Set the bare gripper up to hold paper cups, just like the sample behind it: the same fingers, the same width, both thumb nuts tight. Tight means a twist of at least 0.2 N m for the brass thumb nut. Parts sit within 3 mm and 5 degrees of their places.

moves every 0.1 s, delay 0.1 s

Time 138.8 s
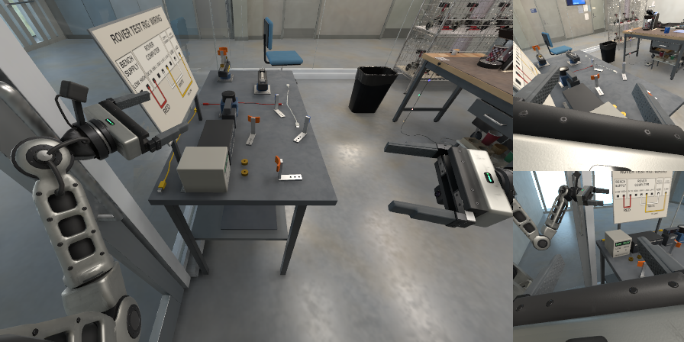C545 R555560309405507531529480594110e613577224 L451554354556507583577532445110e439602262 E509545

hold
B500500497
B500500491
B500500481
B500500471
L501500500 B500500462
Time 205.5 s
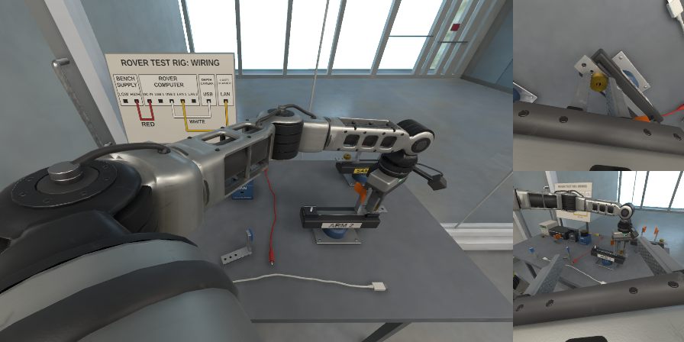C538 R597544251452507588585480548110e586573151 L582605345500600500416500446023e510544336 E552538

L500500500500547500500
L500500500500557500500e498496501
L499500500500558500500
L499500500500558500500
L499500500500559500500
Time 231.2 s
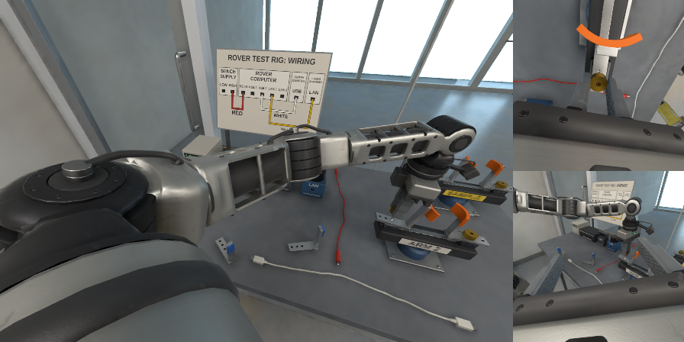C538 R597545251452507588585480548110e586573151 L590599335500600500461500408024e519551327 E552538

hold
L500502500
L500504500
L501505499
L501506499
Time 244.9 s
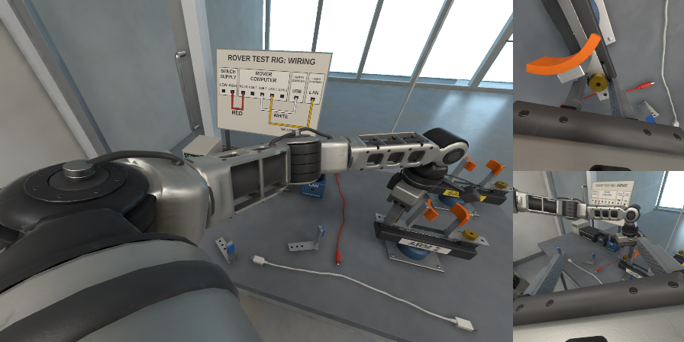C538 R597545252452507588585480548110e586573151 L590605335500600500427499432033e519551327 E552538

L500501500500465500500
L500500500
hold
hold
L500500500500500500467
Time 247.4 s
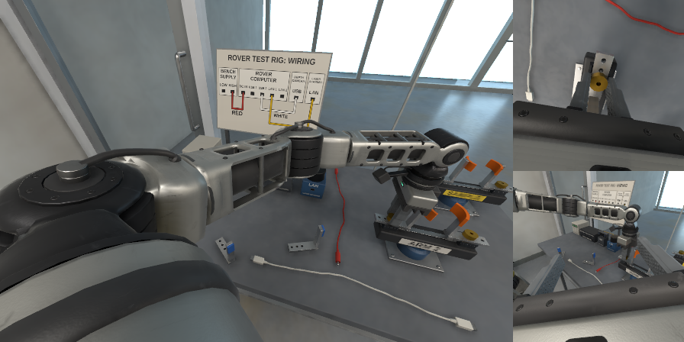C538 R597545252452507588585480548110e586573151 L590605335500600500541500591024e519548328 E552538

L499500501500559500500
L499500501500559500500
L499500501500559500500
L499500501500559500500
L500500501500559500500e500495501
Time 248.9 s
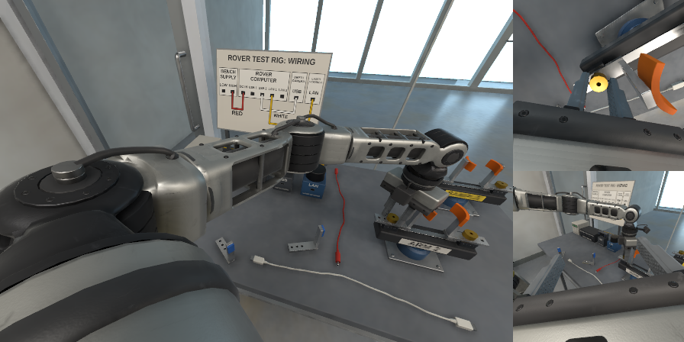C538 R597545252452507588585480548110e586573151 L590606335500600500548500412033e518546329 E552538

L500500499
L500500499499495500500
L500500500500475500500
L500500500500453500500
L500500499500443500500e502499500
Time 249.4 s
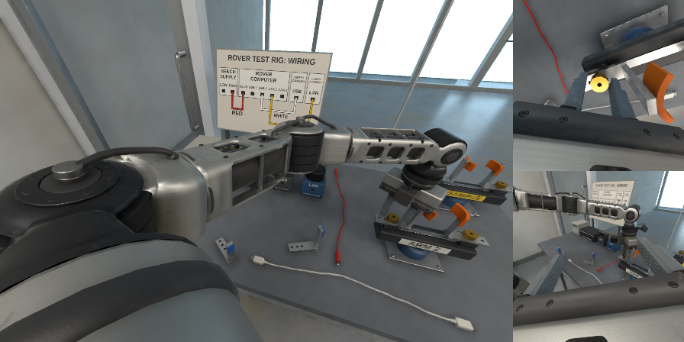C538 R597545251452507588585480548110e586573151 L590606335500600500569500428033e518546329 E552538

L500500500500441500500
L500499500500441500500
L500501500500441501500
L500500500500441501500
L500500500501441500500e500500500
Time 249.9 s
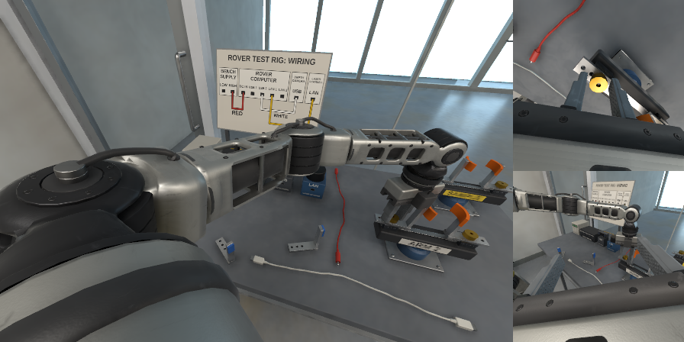C538 R597545251452507588585480548110e586573151 L590606335499600500595501530033e519547328 E552538

L500500500501441500500
L500500500500441500500
L500500500500441500500
L500500500500440500500e500501500
L500500499500441500500
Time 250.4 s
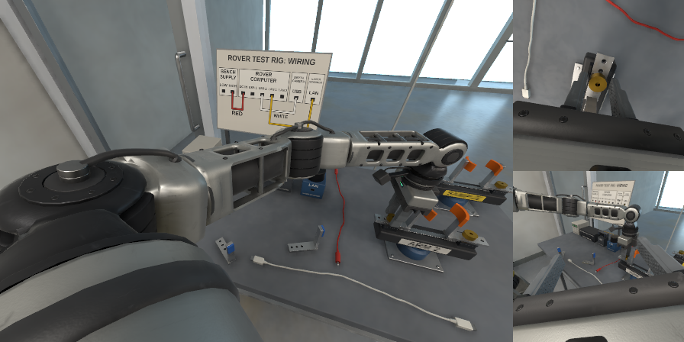C538 R597545252452507588585480548110e586574151 L590606335500600500514500599033e519549328 E552538

L500500500500441500500
L500500500500441500500
L500500500501441500500
L500500500500441500500e500501500
L500500500500441500500
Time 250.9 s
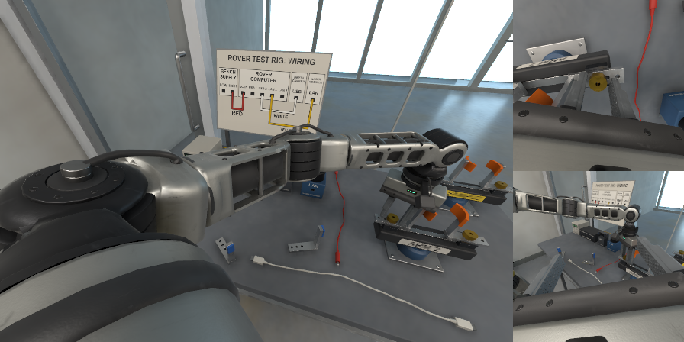C538 R597545252452507588585480548110e586574151 L590606335500600500417500556033e519550328 E552538

L500500500500441500500
L500501499500441500500
L500500500501441500500e500501500
L500500500500441500500
L500500500500441500500
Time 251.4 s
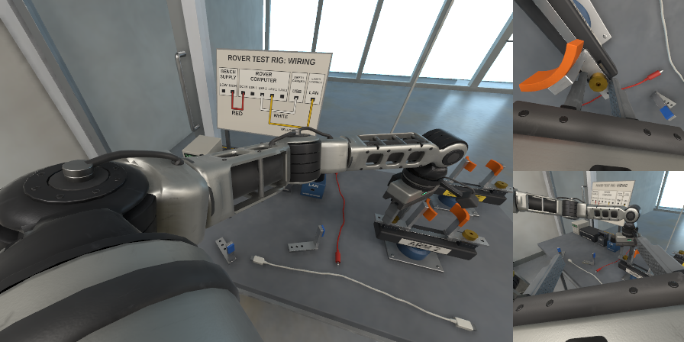C538 R597545252452507588585480548110e586573151 L590606335500600500413500450033e519551327 E552538

L500500500500445500500
L500500500500466500500
L500500500500488500500
hold
hold
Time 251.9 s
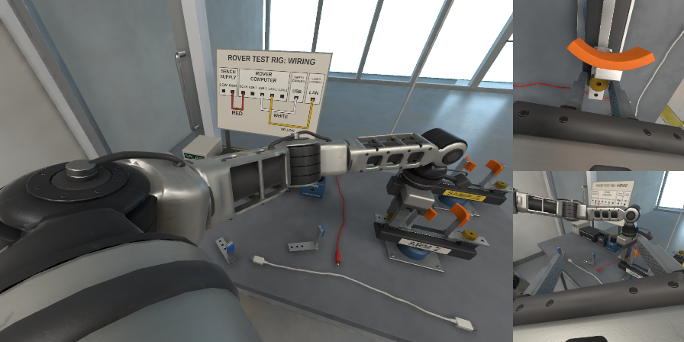C538 R597545252452507588585480548110e586573151 L590606335500600500461499408033e519553326 E552538

L500500500500500500467
hold
hold
hold
L500500500500504500500
L500500500500525500500
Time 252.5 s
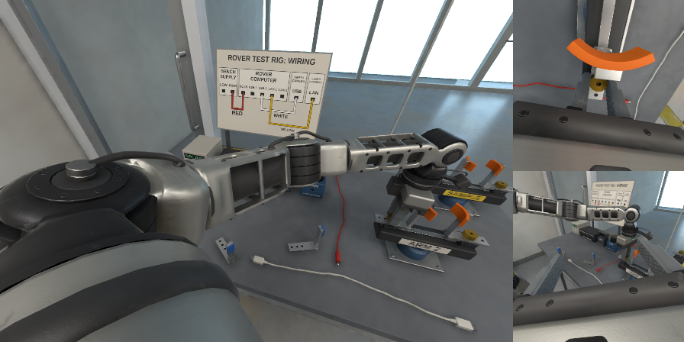C538 R597545252452507588585480548110e586573151 L590606335500600500461500408024e519553326 E552538

L500500500500547500500
L500500500500557500500e499493503
L500500500500559500500
L500500500500559500500
L500500500500559500500
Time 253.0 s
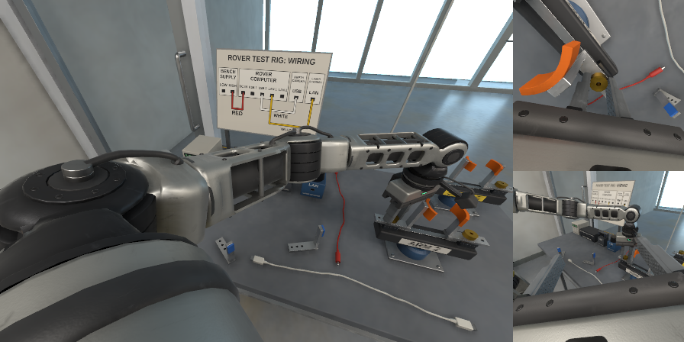C538 R597545252452507588585480548110e586573151 L590606335500600500403500476024e519551327 E552538

L500500500499559500500
L500500500499559500500
L499500500500559500500e499494503
L499500500500560500500
L499500500500560500500
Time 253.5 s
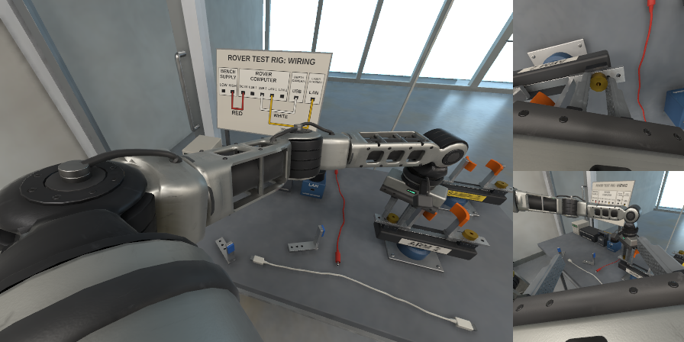C538 R597545252452507588585480548110e586573151 L590606335500600500436500577024e519549328 E552538

L499500500499559500500
L499500500499559501500
L499500500500559501500
L499500501500559500500e500495502
L499500501500559500500
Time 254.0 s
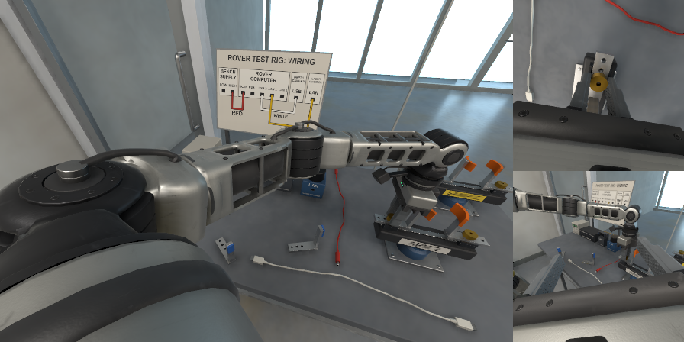C538 R597545252452507588585480548110e586573151 L590606335500600500541500591024e519548328 E552538

L499500501500559500500
L499500501500559500500
L499500501500559500500
L499500501500559500500
L499500501500559500500e501496501
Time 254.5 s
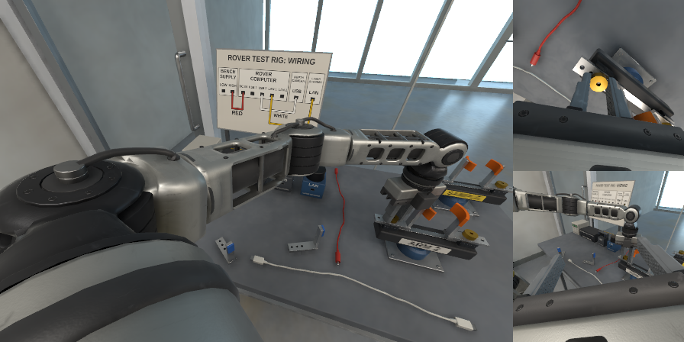C538 R597545252452507588585480548110e586573151 L590606334500600500600500503024e518547328 E552538

L500500501500559500500
L500500501500559500500
L500500501500555500500
L500500501500534500500
L500500501500512500500
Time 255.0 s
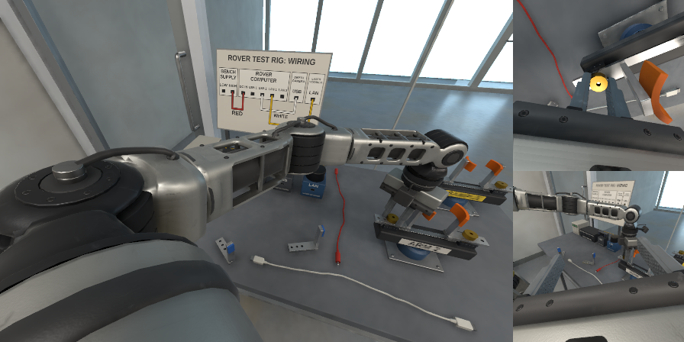C538 R597545252452507588585480548110e586573151 L590606335499600500552500415024e519546329 E552538

hold
hold
L500500501500500500510
L500500501500500500509
hold
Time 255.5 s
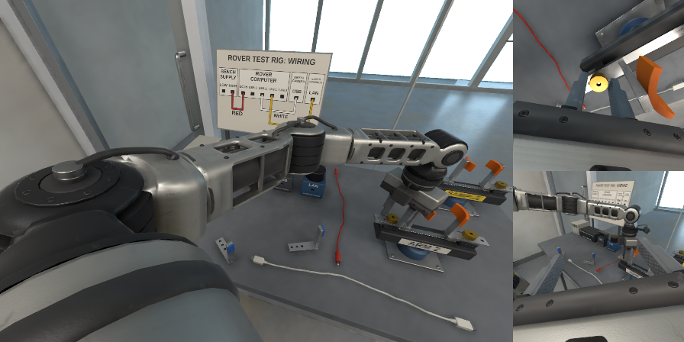C538 R597545252452507588585480548110e586573151 L590606335499600500548500412034e519546328 E552538

hold
L500500499500496500500
L500500499500475500500e499497501
L500500500500453500500
L500499500500443500500
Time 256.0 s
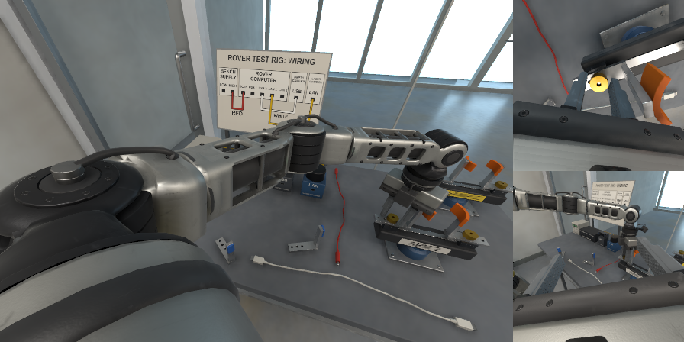C538 R597545252452507588585480548110e586573151 L590606335499600500569500428033e519546329 E552538

L500500500500441500500
L500501500500441500500
L500500500501441500500
L500500500501441500500e500500500
L500500500500441500500
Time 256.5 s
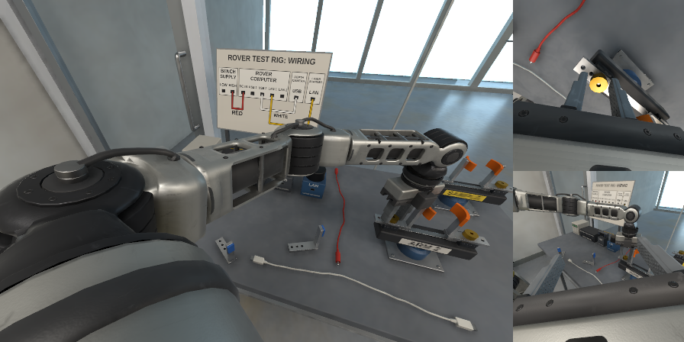C538 R597545252452507588585480548110e586573151 L590606335500600500595500530033e519547328 E552538

L500500500500441500500
L500500499500441500500
L500500499500441500500e500500500
L500500500500441500500
L500500501500441500500
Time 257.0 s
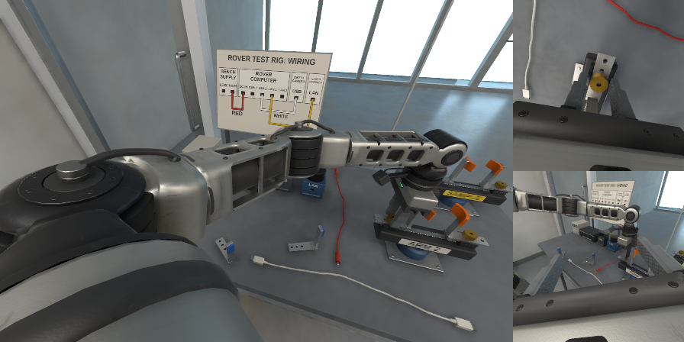C538 R597545252452507588585480548110e586574151 L590606335500600500515500599033e518548328 E552538

L500500500500441500500
L500500500500441500500
L500500500500441500500e501501500
L500500500500441501500
L500500500500441500500
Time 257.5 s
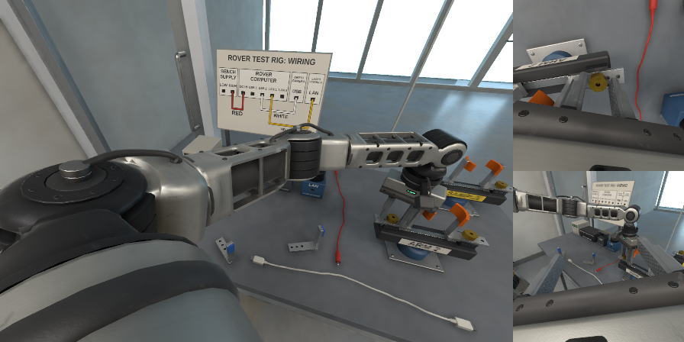C538 R597545252452507588585480548110e586573151 L590606335500600500417500556033e518550328 E552538

L500501499500441500500
L500500500501441500500e500502499
L500500500501441500500
L500500500500445500500
L500500500500466500500
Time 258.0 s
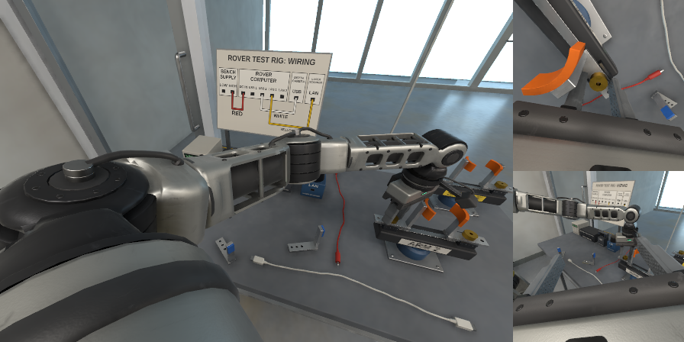C538 R597545252452507588585480548110e586573151 L590606335500600500413500451033e519551327 E552538

L500500500500488500500
hold
L500500500
L500500500500500500467
hold
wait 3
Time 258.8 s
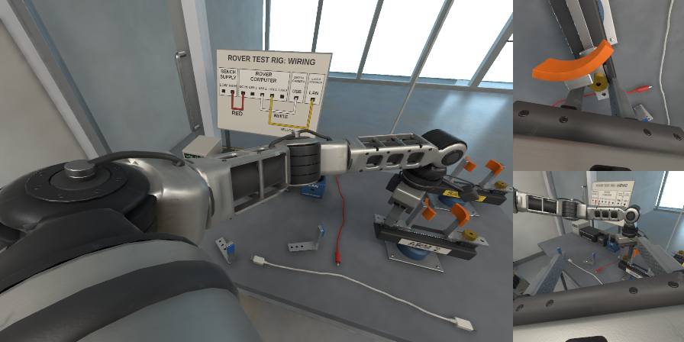C538 R597545252452507588585480548110e586574151 L590606335500600500425500434033e519552327 E552538

hold
L500500500500504500500
L500500500500525500500
L500500500500547500500e500495502
L500500500500557500500
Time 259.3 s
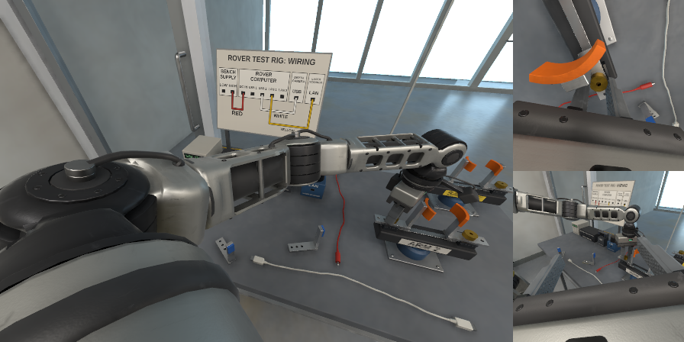C538 R597545252452507588585480548110e586574151 L590606335500600500415500447023e519552327 E552538

L500500500500558500500
L500500500500558500500
L499500500499559500500
L499500500499559500500e499494503
L499500500500559500500
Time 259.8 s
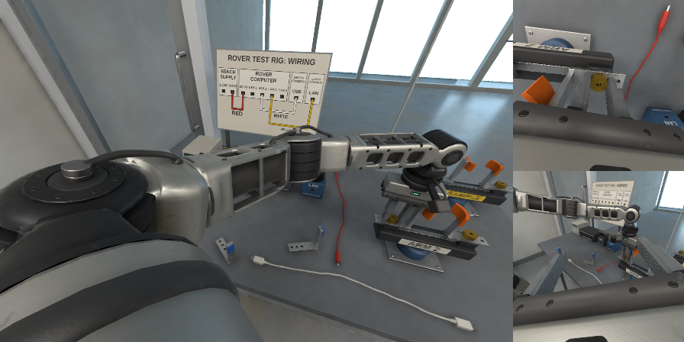C538 R597545252452507588585480548110e586574151 L590606335500600500414500551023e518551327 E552538

L499500500500559500500
L499500500500558500500
L499500500500558500500
L499500500500559501500
L499500501500559501500e501496500
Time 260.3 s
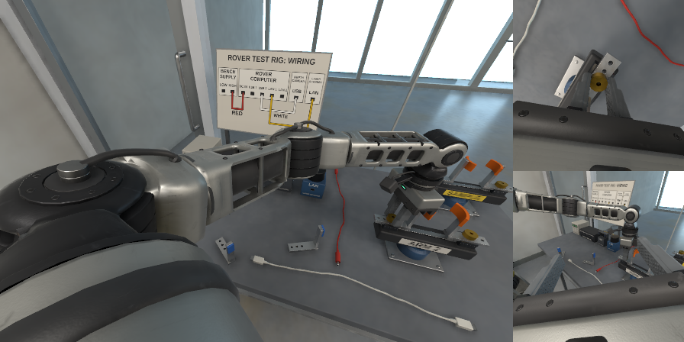C538 R597545252452507588585480548110e586573151 L590606335500600500507500600023e518549328 E552538

L499500501500558500500
L499500501500558500500
L499500501500559500500
L499500501500559500500e501494502
L499500501500559501500
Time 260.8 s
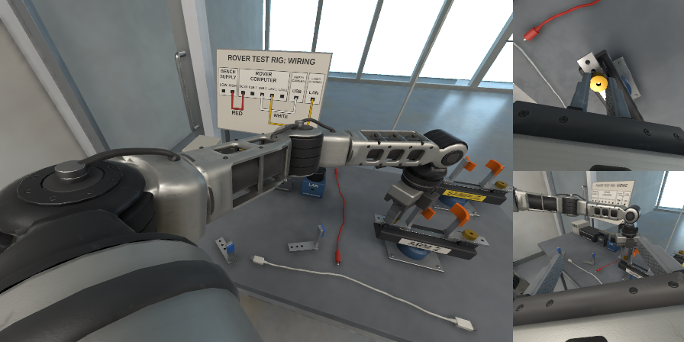C538 R597545252452507588585480548110e586573151 L590606334500600500593500538023e518548329 E552538

L499500501500559501500
L500500501500559500500
L500500500500560500500
L499500500500557500500
L499500500500536500500
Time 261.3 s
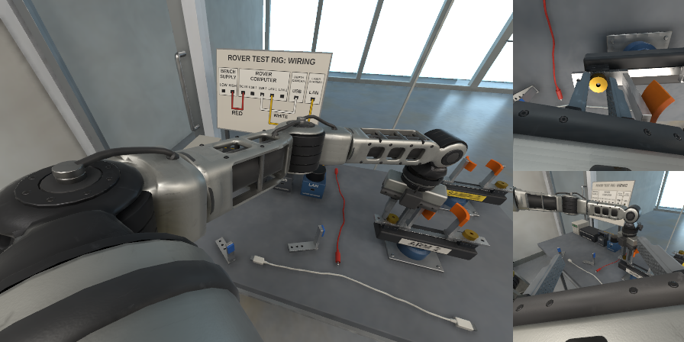C538 R597545251452507588585480548110e586573151 L590606335500600500576500435026e519546329 E552538

hold
L500500501500502501500
hold
hold
L500500501500500500510
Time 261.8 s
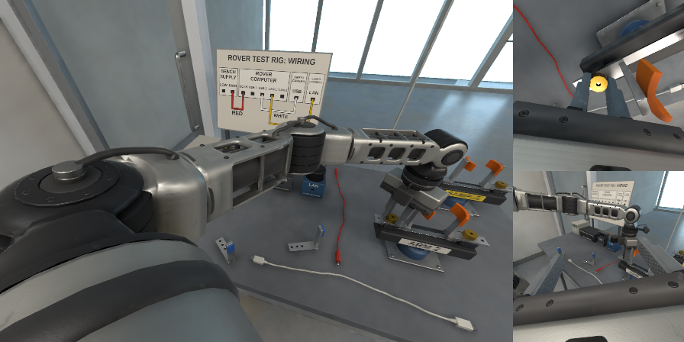C538 R597545252452507588585480548110e586573151 L590606335500600500552500414023e519546329 E552538

hold
L500500500
hold
L500500499500497500500
L500500500500478500500
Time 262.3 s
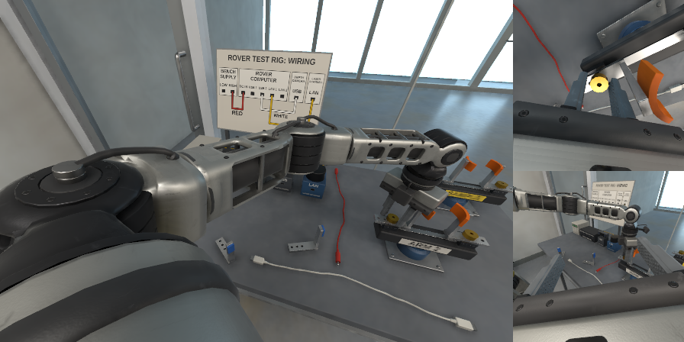C538 R597545252452507588585480548110e586573151 L590606335500600500552500414033e519546329 E552538

L500500500500457500500e499497501
L500500500500448500500
L500499500501447500500
L500500500500447500500
L500500499500446500500
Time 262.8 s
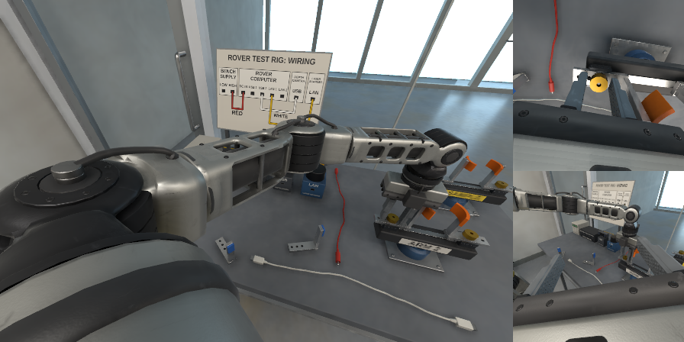C538 R597545252452507588585480548110e586573151 L590606335500600500596500471033e519546329 E552538

L499501500500446501500
L500500500500447500500
L500500500501447500500e500499500
L500500500500446500500
L501500500500446500500
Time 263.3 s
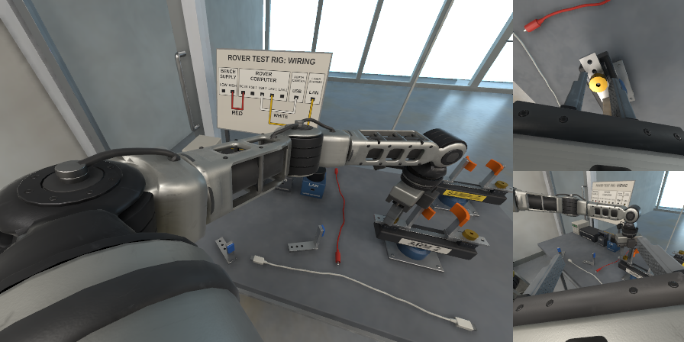C538 R597545251452507588585480548110e586573151 L590606335500600500575500566033e518547328 E552538

L500501500500450500500
L500500500500469500500
hold
hold
hold
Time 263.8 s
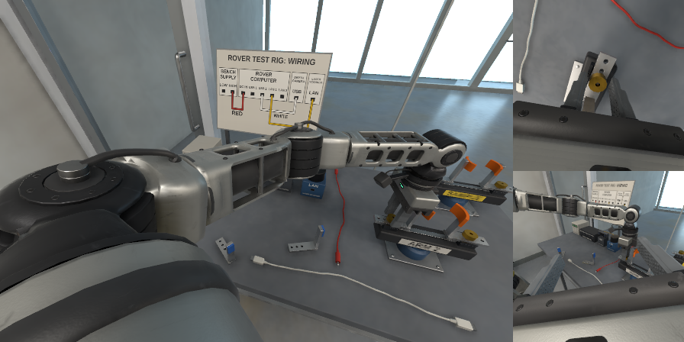C538 R597545251452507588585480548110e586573151 L590606335500600500516500599033e519549328 E552538

L500500499500500500467
hold
hold
hold
L500500500500512500500
